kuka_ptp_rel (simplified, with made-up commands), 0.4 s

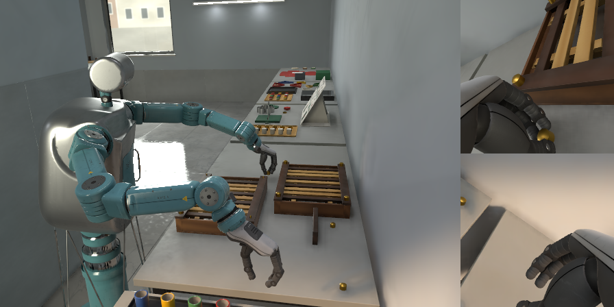R joints 74 74 -52 66 66 -63 20, 557 -642 134, 0 1 -100, 87 -49 0, 28, tips 15 25 124, 24 68 125, 6 68 125. L joints 94 23 -95 65 50 -71 82, 696 213 44, 0 1 -100, -86 -50 0, 10, tips 15 -34 124, 24 -60 125, 6 -58 125. Torso joints 231. Base. Camera 468 -1385 686, 4 94 -33, 100 -5 -4

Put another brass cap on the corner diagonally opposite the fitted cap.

R: PTP_REL {A1 -0.01, A2 0.04, A3 0.00, A4 0.11, A5 -0.02, A6 -0.03, A7 0.08}
R: GRIP(28.5)
L: PTP_REL {A1 0.96, A2 1.74, A3 1.02, A4 5.43, A5 1.04, A6 1.52, A7 -5.01}
L: GRIP(0.0)
